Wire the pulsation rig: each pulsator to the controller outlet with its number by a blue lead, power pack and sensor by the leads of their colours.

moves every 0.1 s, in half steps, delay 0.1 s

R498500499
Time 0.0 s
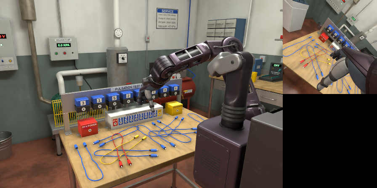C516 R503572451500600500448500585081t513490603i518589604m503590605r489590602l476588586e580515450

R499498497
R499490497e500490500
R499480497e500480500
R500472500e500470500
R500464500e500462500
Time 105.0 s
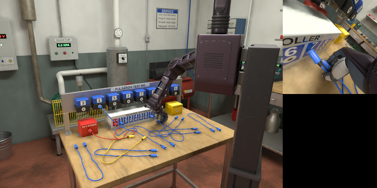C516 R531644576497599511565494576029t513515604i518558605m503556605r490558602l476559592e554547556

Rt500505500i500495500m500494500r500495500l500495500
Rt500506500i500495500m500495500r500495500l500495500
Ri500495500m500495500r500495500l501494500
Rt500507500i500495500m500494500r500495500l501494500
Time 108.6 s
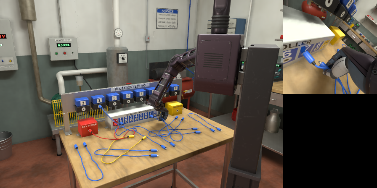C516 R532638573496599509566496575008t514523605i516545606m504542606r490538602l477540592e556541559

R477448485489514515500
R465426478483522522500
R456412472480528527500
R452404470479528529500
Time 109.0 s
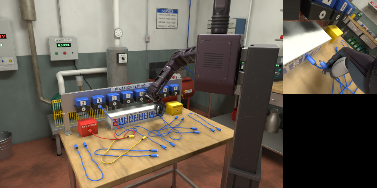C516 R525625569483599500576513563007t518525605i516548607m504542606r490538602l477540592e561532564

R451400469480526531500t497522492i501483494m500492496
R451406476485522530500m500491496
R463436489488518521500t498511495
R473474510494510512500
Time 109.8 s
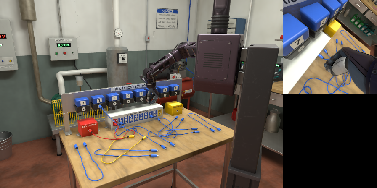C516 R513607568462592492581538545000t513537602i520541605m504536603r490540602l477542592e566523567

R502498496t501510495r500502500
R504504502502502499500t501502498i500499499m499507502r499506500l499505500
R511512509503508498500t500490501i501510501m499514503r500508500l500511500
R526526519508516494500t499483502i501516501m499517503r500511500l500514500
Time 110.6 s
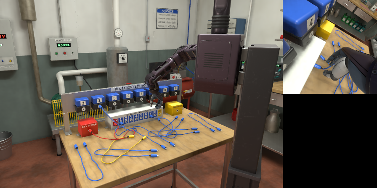C516 R524620578470595511592526528024t512521604i518559607m503557605r489557602l476559592e567530567

R543564533512524489500
R528552519509516491500t501501500i499499499
R513538508505508497500
R506522501
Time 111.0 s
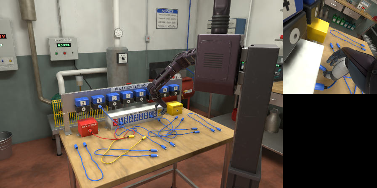C516 R531632583477595520597519517023t512521604i518557605m503557605r489557602l476559592e564539564

R502510499
hold
hold
R500494493
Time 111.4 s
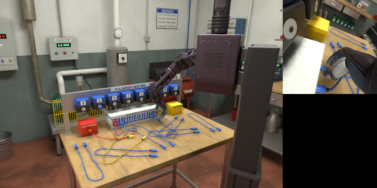C516 R531633583477595521597520517023t513521604i517557605m503557605r489557602l476559592e564540563

R499490488
R496480481
R490468475
R481454479
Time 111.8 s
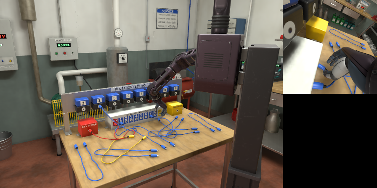C516 R530629580477595521596520518023t513521604i517557605m503557605r489557602l476559592e564537564

R471450486
R469460498e479476498
R473476510e474482494
R482492513e477492495
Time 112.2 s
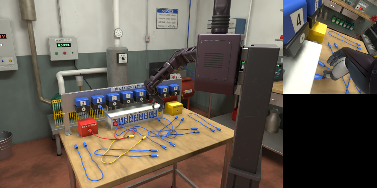C516 R523621580477595521597520517023t513521604i517557605m503557605r489557602l476559592e561532564

R493504507e485502496
R501506504e493500497
R503506500e496502498
Re499502498
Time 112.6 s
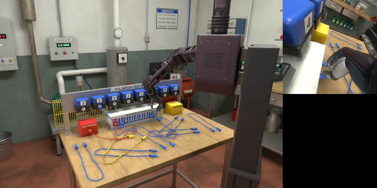C516 R523622582477595521597520517023t513521604i517557605m503557605r489557602l476559592e559532563

hold
hold
hold
R502502499
R504510499499502498500
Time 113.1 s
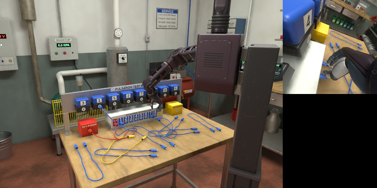C516 R523623581477595521596520517023t513521604i517557605m503557605r489557602l476559592e559532563

R512524499
R517538500496502498500
R521546502494502499500
R523550501494502499500
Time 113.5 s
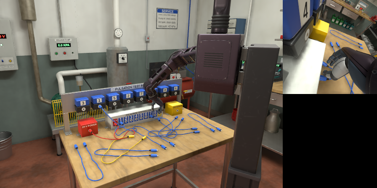C516 R526629582479596519597519516023t513521604i517557605m503557605r489557602l476559592e558537562

R523548501494502499500
R521548502
R516540501497502500500
R512532499
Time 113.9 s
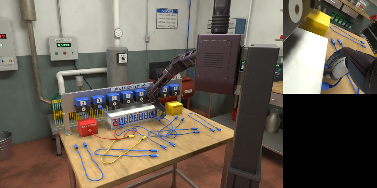C516 R531641583480597515597518513023t513521604i517557605m503557605r489557602l476559592e559545559

R506520498
R504510499
hold
hold
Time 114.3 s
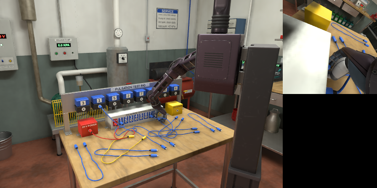C516 R531644583479597515597519513023t513521604i517557605m503557605r489557602l476559592e558547558

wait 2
Rt500504500i500495500m500496500r500495500l501494500
R500500497
Ri500495500m500495500r500495500l500494500
Rt500503500i500495500m500495500r500495500l500494500
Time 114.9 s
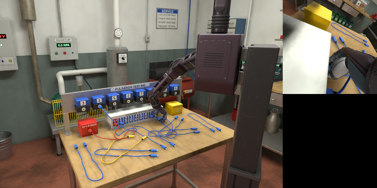C516 R532644583480597515597519513016t513525604i517553605m503553605r489553602l477554592e558547558

Rt500503500i500495500m500495500r500495500l500494500
Ri500494500m500495500r500495500l500494500
Rt499500500i500498499m500499500r500494500
Rt500507498i500496498m500499499
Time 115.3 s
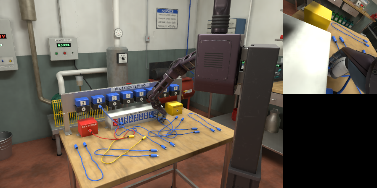C516 R532644583480597515597519513010t513526604i517549606m503549606r489547602l477547592e558547558

Rt501515495i500494497m501498498
Rt502518494i500492497m501496498
Rt502515495i500491497r500498500l500499500
Rt501508498i499494498m500497499
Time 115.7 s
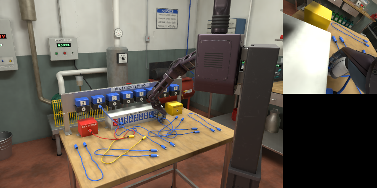C516 R532644583480597515597519513008t513528604i518548605m504549605r489545603l477545592e558547558

Rt500506499i499495499
R499500498
R500502497l500499500
hold
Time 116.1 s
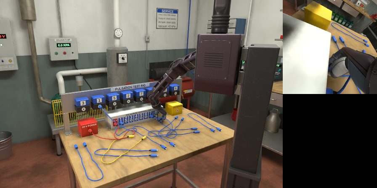C516 R532644583479597515597519513009t513527605i517548606m504548605r489544603l476544592e558547558

hold
hold
R499500498
R500496497
R503490493
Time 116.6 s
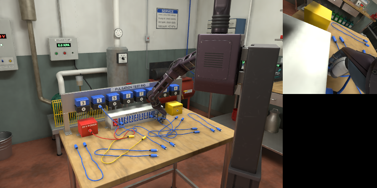C516 R532644583479597515597519513009t513527605i517548606m504548605r489544603l476544592e558547558

R506476488t501509497i500494498m500497499r500498499l500499500
R507466485
R505470487
R503482490
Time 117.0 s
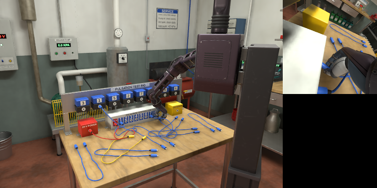C516 R533639581479597515597519513008t513527604i518548606m503548605r489543603l476543592e561542561

R503492493
hold
R500498497
hold
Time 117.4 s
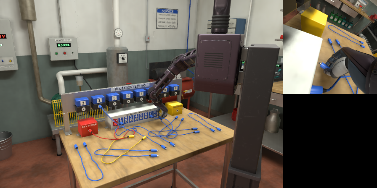C516 R533637580480597515597519513008t513527604i518548606m503548605r489543603l476543592e562541562

hold
R502498496
R501496492
R504492482500496503500
R502486469499492506500
R494478453500484510500
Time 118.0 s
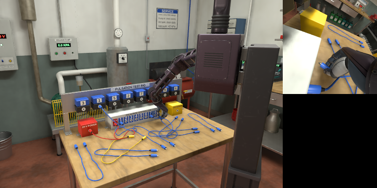C516 R533636578478596514597520515008t513527604i518548606m503548605r489543603l476543592e563539563

R483470441499476513500
R469468436498464514500
R459474438500454510500
R450490454505450497500
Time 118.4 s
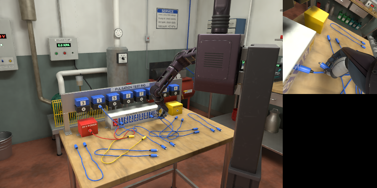C516 R528631566467594508589529534008t513527604i518548606m503548605r489543603l477543592e564534565

R446506469511446485500e429506469
R444518481520446476500
R447524488526446474500
R454528491527450476500
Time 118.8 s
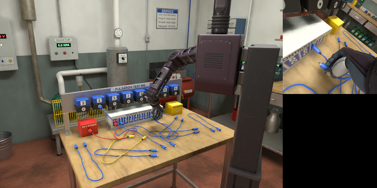C516 R518633560476597506571513569008t513527604i518547606m503548605r489543603l477543592e548538556

R463530492524458483500
R475530493519470489500
R487530495513482494500
R495526496506492498500
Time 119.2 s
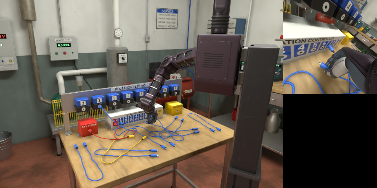C516 R511639559485598516550493586008t513527604i518547606m503548605r489543603l477543592e540545547

R499520498
R500512497
R500506497500500500500
hold
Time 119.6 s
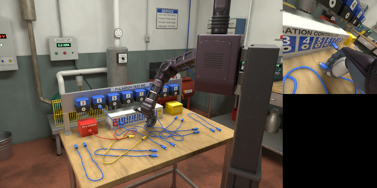C516 R510643559485597517548492587008t513527604i518547606m503548605r489543602l477543592e540548545

hold
hold
Rt500507498i500496498m500498499r501500500l500502500
Rt500502499i500502499m500503500r500506500l499506500
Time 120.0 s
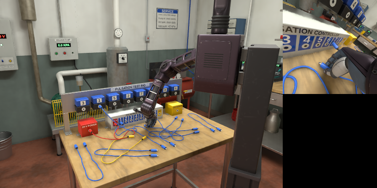C516 R510643559485597517548492587008t513527604i518547605m503548605r489543602l477543592e540548545

Rt500496500i500508500m500508500r500510500l499512500
Rt500494500i500509500m500509500r500514500l500513500
Ri500508500m500507500r500509500
Ri500504500r500506500l501506500
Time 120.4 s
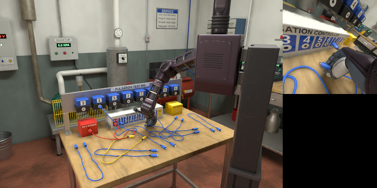C516 R510643559485597517548492587022t513522604i518556605m503557605r489556602l476556592e540548545

hold
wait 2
R499500498499502498500
R496502498495506493500
R493506497493508490500
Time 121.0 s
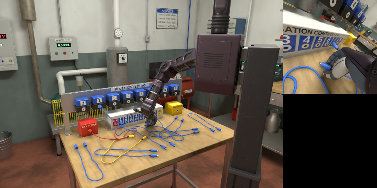C516 R510644560486598517549492587024t513521604i518558605m503558605r489558603l477559592e539548544

R493506497493510490500
R495504496495506493500
R498504497498504497500
hold
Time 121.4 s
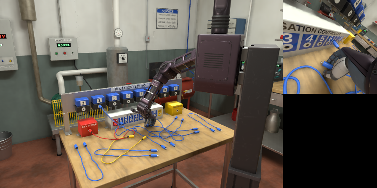C516 R509645559493599513553493584023t512522604i518558605m503558605r489558603l477559592e538550542

Rt501498501
R499502498500500500500
Rt501497501
Rt501503500i500496500m500496500r500494500l500495500
hold
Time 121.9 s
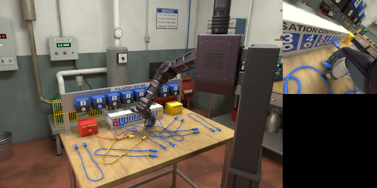C516 R509644559493599512554493584022t512523604i518557605m503557605r489557603l477558592e539550542

Ri500495500m500495500r500494500l500494500
Rt501503500i500495500m500495500r500494500l500494500
Rt501503500i500495500m500495500r500494500l500494500
Rt501499500i500495500m500495500r500494499l500494500
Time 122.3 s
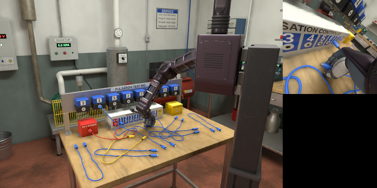C516 R509645559493599512554493584013t512525604i518551605m503551605r489549603l477550592e538550542

Ri500495500m500495500r500494499l500494499
Ri500494500m500500499
Rt501507499i499497499m500499499r500498500l500499500
Rt502514497i499494497m500497499
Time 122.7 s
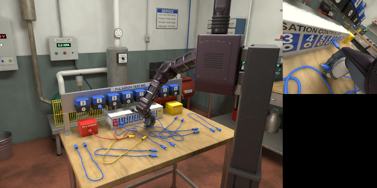C516 R509645559493599512554493584011t512524604i518547606m503549605r489543602l477545592e538550542

Rt502520494i499492496m500495499l500499500
Ri500491496
Rt502518494i500490496m500495498r501499500
Rt502518494l500499500
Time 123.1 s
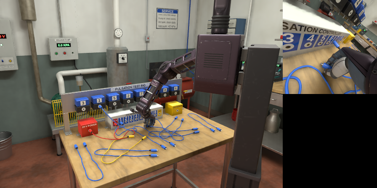C516 R509645559493599512554493584009t512527604i518548605m503548605r490543602l477545592e538550542

Rm501495498
Rr500499500l500498500
hold
hold
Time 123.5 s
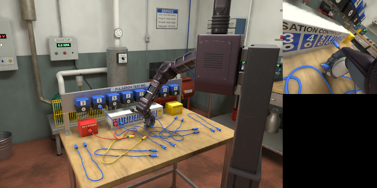C516 R509645559493599512554493584008t513527604i519548605m504548605r490542602l477544592e538550542

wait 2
R502498499
R502494499
R499484498
R500472497t501513496i499492498m500496499r500499500
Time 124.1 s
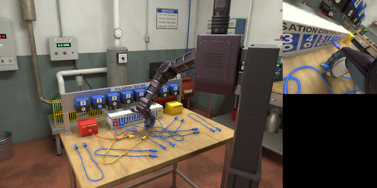C516 R509644559494599512554493584008t513527604i519548605m504548605r490542602l477543592e539549543

R500470497
R500478497t501514496
R499488498i499491497m500495498r500499500l500499500
hold
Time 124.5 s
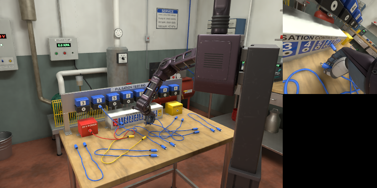C516 R509639559493599513554493584009t513526604i518548606m504548606r490542602l477543592e539545545

hold
hold
hold
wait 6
R502492499498502501500
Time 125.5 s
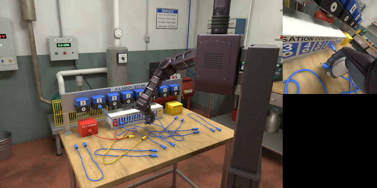C516 R509639559493599513554493584009t513526605i518548606m503547606r490541603l477543592e539545545

R501484502497504502500
R501462512492510506500
R499442520487518509500
R503420525483526514500t501516495i499490496m500495498r500499500l500499500
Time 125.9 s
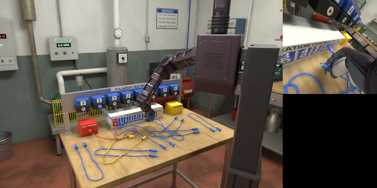C516 R509632562490599507560500580009t513526605i518548606m503547606r490541603l477543592e542539551

R507406524478532518500t501515496i499491497
R516404516476538525500t501516495i499490497
R522416507475540527500t501518494i498489496m500494498e575436550
R523436501480536527500t501520493i498488495m501494497r500499499l500498499e568454537
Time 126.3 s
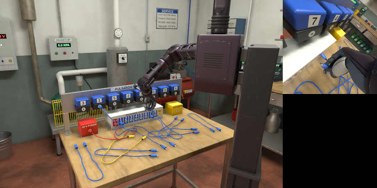C516 R511613565474596496577524560008t513526605i518548606m503547606r489541603l477543592e556524563

R516456501485528520500t501521492i499487495m501493497e557472526
R506476508490518514500e535490515
R498490514495510506500r500499500e520500508
R495498511e510504503
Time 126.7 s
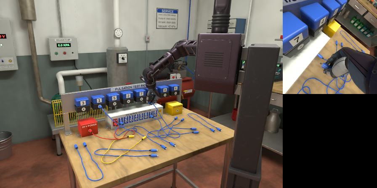C516 R512607568462592493581537545008t513526605i519547606m504546606r489540602l477542592e564520567

R496498505e500504500
Re500498500
R499500498
hold
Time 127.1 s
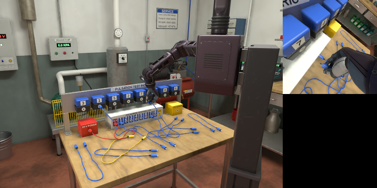C516 R512607568462592493581537545008t513526605i519547606m504546606r489540602l477542592e564521567

hold
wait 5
R500500503504502502500
R495500511506502505500
R489500523512504506500e496498498
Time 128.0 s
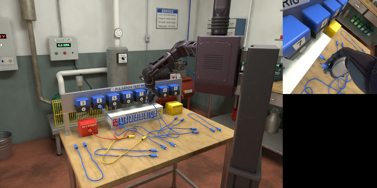C516 R512607569461592495581537545008t513526605i519547606m504546606r489540602l477542592e564521567

R483502534517506510500t501516496i498490497m500495498e489498495
R478504538520508511500
R481504538520508511500t501518494i498489496m500494497
R483502534514506510500t501518495m500494498r500498500l500498500
